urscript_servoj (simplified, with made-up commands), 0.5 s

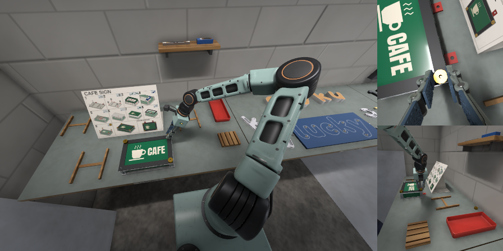R joints 48 61 71 120 -48 37 -44, 441 174 91, -1 48 -88, 100 1 0, 24. Torso joints 379. Base. Head -8 50. Camera -4 124 691, 63 -9 -77, -15 -99 0
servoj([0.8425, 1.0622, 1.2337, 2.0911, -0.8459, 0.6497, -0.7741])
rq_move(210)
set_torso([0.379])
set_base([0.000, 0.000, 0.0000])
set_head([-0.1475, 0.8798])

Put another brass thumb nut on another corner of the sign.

servoj([0.8457, 1.0657, 1.2346, 2.0923, -0.8455, 0.6464, -0.7777])
rq_move(182)
